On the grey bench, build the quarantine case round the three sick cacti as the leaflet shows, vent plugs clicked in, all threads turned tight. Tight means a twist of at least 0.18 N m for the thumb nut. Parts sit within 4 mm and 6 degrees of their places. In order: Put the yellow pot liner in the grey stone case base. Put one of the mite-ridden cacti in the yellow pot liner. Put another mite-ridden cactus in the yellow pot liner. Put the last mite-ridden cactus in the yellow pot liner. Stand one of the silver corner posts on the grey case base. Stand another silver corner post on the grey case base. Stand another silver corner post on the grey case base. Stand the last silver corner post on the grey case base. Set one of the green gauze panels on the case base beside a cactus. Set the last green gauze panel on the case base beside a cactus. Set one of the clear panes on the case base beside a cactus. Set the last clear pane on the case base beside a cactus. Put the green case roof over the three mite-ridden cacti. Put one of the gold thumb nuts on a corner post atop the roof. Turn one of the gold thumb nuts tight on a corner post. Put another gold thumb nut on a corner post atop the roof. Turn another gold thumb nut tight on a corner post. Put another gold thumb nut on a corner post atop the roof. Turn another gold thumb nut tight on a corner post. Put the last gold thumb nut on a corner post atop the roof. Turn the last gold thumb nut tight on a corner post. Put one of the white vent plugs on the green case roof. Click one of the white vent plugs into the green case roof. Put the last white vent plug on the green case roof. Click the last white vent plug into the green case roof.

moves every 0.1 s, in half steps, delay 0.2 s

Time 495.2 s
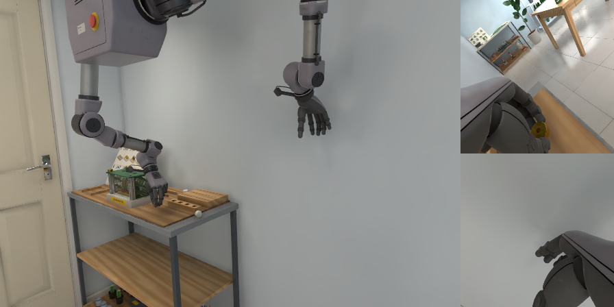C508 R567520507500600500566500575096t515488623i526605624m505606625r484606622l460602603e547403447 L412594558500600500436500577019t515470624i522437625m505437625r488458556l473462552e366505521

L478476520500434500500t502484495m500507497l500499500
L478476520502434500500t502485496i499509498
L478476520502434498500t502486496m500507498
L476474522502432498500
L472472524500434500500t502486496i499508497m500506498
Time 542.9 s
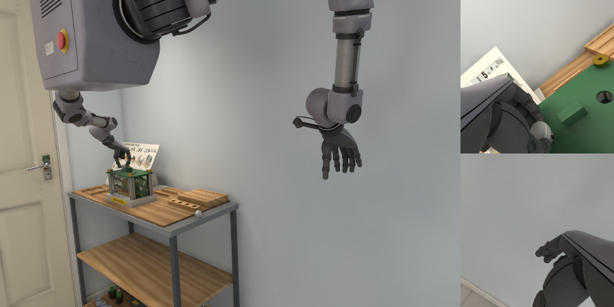C508 R573544457500600500566500575096t515488623i526605624m505606625r484606622l460602603e553428396 L355563628500600500434500425022t515472624i522435625m505435625r488457556l472460551e344490535

L500510498
L500510500
hold
hold
L500502498
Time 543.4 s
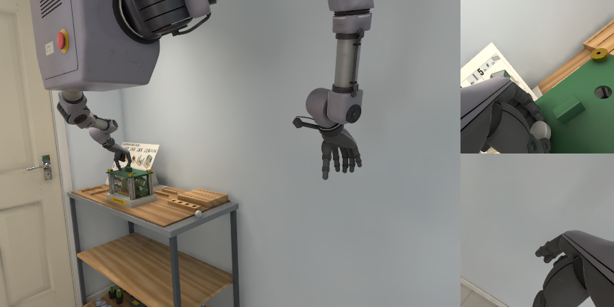C508 R573544457500600500566500575096t515488623i526605624m505606625r484606622l460602603e553428396 L355567628500600500434500425022t515472624i522435625m505435625r488457556l472460551e347491536

hold
Lt501488497i500507498m500506498
Lt501496499i500502499m500502499
Lt500501500i500499500m500499500
L500500500
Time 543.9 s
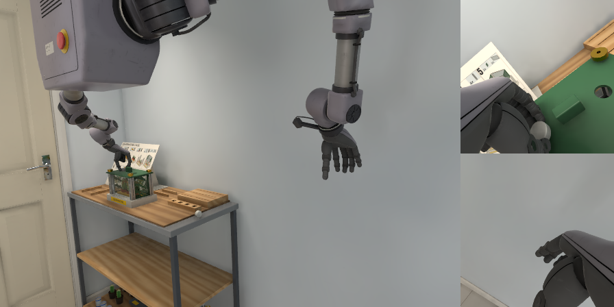C508 R573544457500600500566500575096t515488623i526605624m505606625r484606622l460602603e553428396 L355567628500600500434500425022t515472624i522436625m505435625r488457556l472460551e347491536

Lt500501500i500499500m500499500
Li500499500m500499500
Lt500503500i500497500m500497500
Lt501504500i500497500m500496500
Lt500503500i500497500m500498500
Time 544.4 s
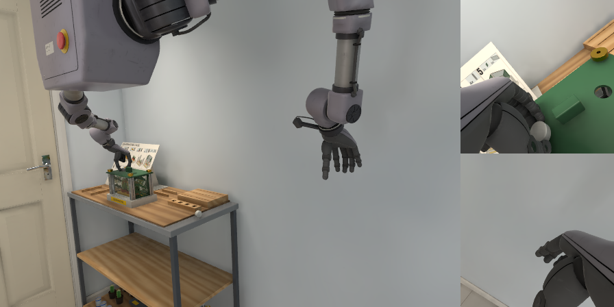C508 R573544457500600500566500575096t515488623i526605624m505606625r484606622l460602603e553428396 L355567628500600500434500425026t514474624i522433625m505433625r488457556l472460551e347491536

Lt500501500i500498500r500502504l500501504
L500498500t500498500i500501500m500502500r501503511l501503509
L500490500t500496500i500503500r500503509l501502508
L498482500t501491499i500506499m500504499r500501504l500501503
L496480504t500498500i500503500m500502500r500500502l500500501
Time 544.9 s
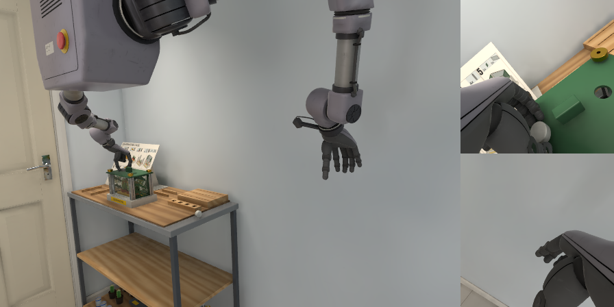C508 R573544457500600500566500575096t515488623i526605624m505606625r484606622l460602603e553428396 L355567628500600500434500425031t515476624i522431626m505431625r489460562l473462557e347491536

L496484504t500497500i500504500m500505500l500500501
L498490504t500498501i500504501
Li500505500m500505500
L500506500t500497500i499506500m500505500
L500512498t500495500i499507500m500505500
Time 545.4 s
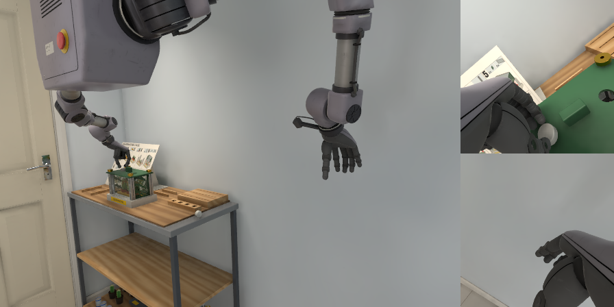C508 R573544457500600500566500575096t515488623i526605624m505606625r484606622l460602603e553428396 L354563629500600500434500425019t515470624i522437626m505436625r489460566l473462560e345490536

L502514500t500495500m500505500
L500516498i499506500m500505500
L498522496t500499500i499506499m500505500
L498526494t500499499m500505500
L498528490m500505500
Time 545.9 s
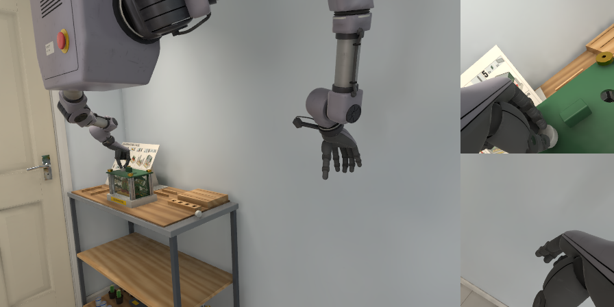C508 R573544457500600500566500575096t515488623i526605624m505606625r484606622l460602603e553428396 L355564630500600501434501425008t515467625i521445626m505444625r489460566l473462560e346490537

L494530488t501483495i499506497m500504497r500500499l500500499
Lt502470489i499511495m500508495r500500497l500500497
L492530486t504459482i499516492m500512492
Lr500500497
Lm500504497r500500497l500500498
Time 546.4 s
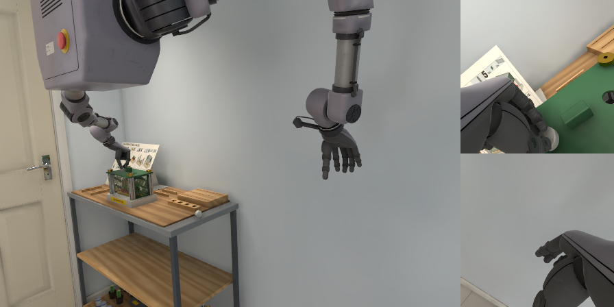C508 R573544457500600500566500575096t515488623i526605624m505606625r484606622l460602603e553428396 L355564631501600501434501425005t516470625i521448625m505453621r489460564l473462558e348490538

Ll500500498
Lm500499501r500500497l500500498
L494528488r500500497l500500498
L492520488
L492510488t504462483r500499498l500499498
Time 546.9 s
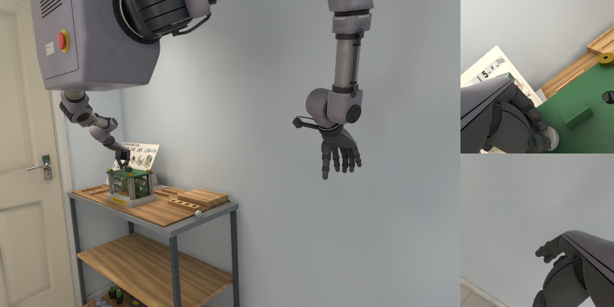C508 R573544457500600500566500575096t515488623i526605624m505606625r484606622l460602603e553428396 L355564631502600501434502425001t515469625i521448625m505459618r489460560l473462555e348490538

L494500490t503473489i499510495m500493503r500500501l500499500
L504490496t501492498i500500499m500492504r500500505l500500504
L504490498t500506502i501491501m500486506r500501508
L500494500t500511502i501489501m500484505l500501505
Lt499514502i501489501m500486503
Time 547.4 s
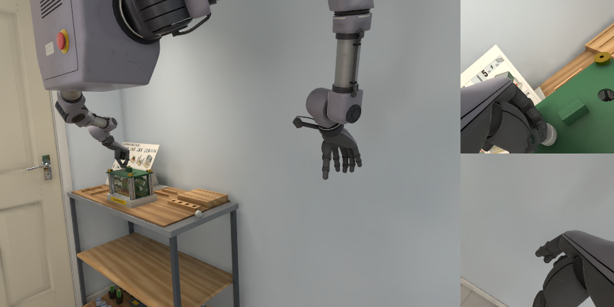C508 R573544457500600500566500575096t515488623i526605624m505606625r484606622l460602603e552428396 L354563629500600500434500425000t515458623i521448624m505452621r489460561l473462556e345490536

Lt500514501i501487501m500487501
Lt500512500i501488500m500489500
hold
hold
Lm500498500
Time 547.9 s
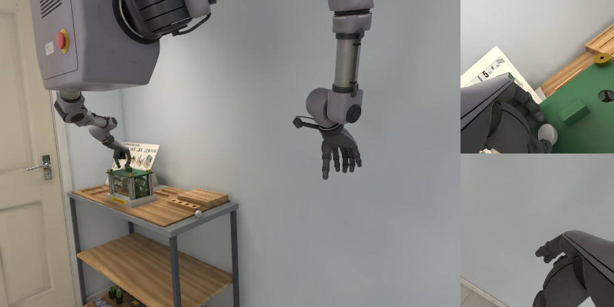C508 R573544457500600500566500575096t515488623i526605624m505606625r484606622l460602603e553428396 L354563629500600500434500425031t515476624i523430625m505430625r489460566l473463559e344490536

hold
hold
L502510500
L504520500
L504522498
L502516498
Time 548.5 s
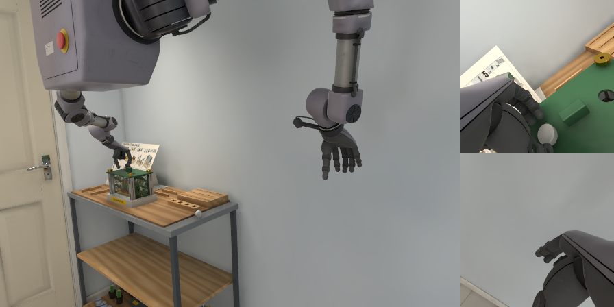C508 R573544457500600500566500575096t515488623i526605624m505606625r484606622l460602603e553428396 L354563629500600500434500425036t515478624i523427625m505427625r489460566l473463559e345490536

L498510500
hold
L500502500
hold
Lt500497500i500503500m500503500
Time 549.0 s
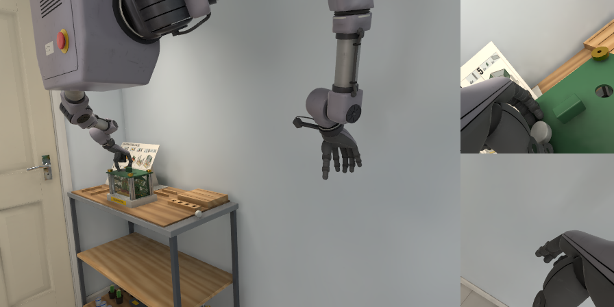C508 R573544457500600500566500575096t515488623i526605624m505606625r484606622l460602603e553428396 L355567629500600500434500425036t515478624i523427625m505427625r489460566l473463559e348491537

Lt500495500i500504500m500505500
Li500504500
Lt500496500i500504500m500505500
Lt500496500i500504500m500505500
Li500504500
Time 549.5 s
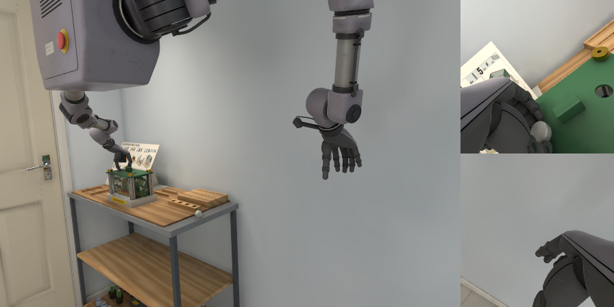C508 R573544457500600500566500575096t515488623i526605624m505606625r484606622l460602603e553428396 L355567629500600500434500425029t515475624i522431625m505432625r489460566l473463559e348491537

Lt499500500i500499500m500501500
Lt501488497i500505499m500505498r500500499l500500499
Lt502476492i499510497m500511495r500500497l500500498
Lt503471489i499514496m500514494l500500497
Lt502477492i499510497m500512495r500500497
L500498502t502479493i499510497r500500497l500500498
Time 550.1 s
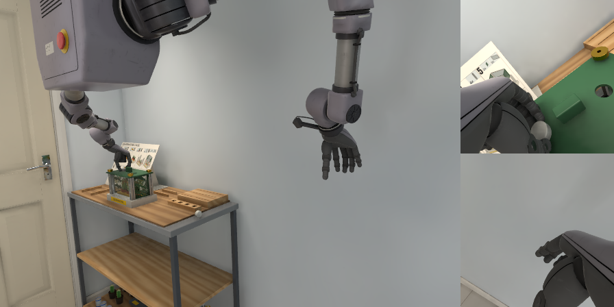C508 R573544457500600500566500575096t515488623i526605624m505606625r484606622l460602603e553428396 L355567629500600500434500425022t515472624i522435625m505435625r489460565l473463558e348491537

L502496502t502482495i499509498m500510497l500500498
L502494502t501485496i499507498m500509497r500500497l500500498
L500494502t501487496i500506498m500508497r500499497l500500498
Lt502486496l500499498
Lt502485496r500499497l500499498
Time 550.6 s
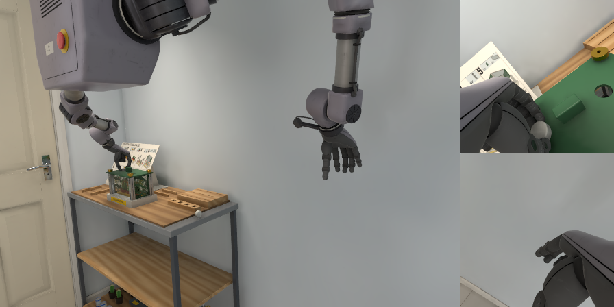C508 R573544457500600500566500575096t515488623i526605624m505606625r484606622l460602603e553428396 L355567629500600500434500425021t515471624i522435625m505435625r489460561l473463555e348491537

Lr500499498l500499498
Lt502484495i499507498m500509496
L500498502t501492498i500504499m500505498
L500500502t500500499i500499500m500500501r500501501l500500501
L504488498t500501500m500499500
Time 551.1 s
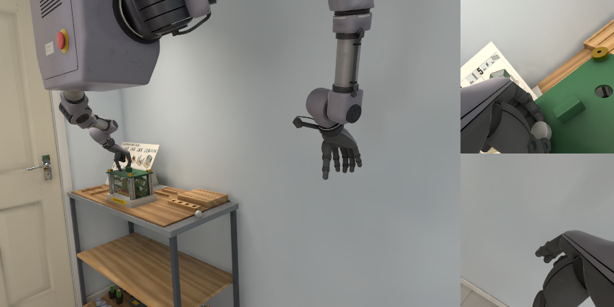C508 R573544457500600500566500575096t515488623i526605624m505606625r484606622l460602603e553428396 L355567629500600500434500425022t515472624i522435625m505435625r488458557l473462552e348491537

L510464492i500499500
L528456478500504500500t500499500i500499500m500499499
L558472456500508500500t500503500i500496500m500496500r500500503l500501502
L580490441498510498500t500506500i501492500m500493500r500500505l500501504
L588494435498512498500t500508500i501491500m500492500r500501506l500501505
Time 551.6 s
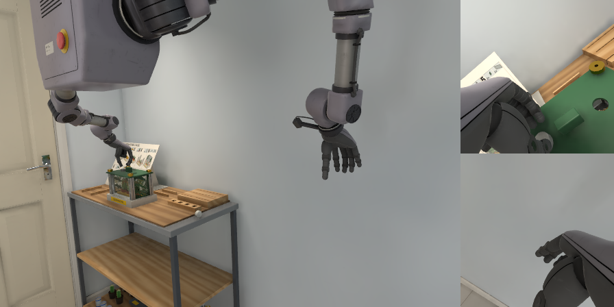C508 R572544457500600500566500575096t515488623i526605624m505606625r484606622l460602603e553428396 L359560626499600501432500426024t515473624i522434625m505434625r488460558l473462553e340489532

L584492441500512498500i501494500m500494500r500500505l500500504
L586494439500510500500l500500503
L588496437500510498500r500500502
L586496437500512498500
L584496441500512500500r500500501
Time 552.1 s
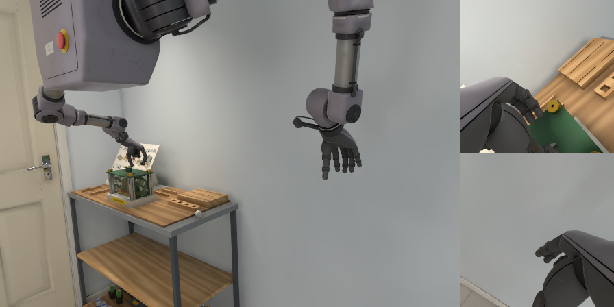C508 R573544457500600500566500575096t515488623i526605624m505606625r484606622l460602603e553428396 L382558609499600500426500433041t515481624i523425625m505425625r489460565l473463559e330489523

L584498439498510500500
L584500439498510498500
L584500439500512498500
L586502439500512500500
L588504439500512500500
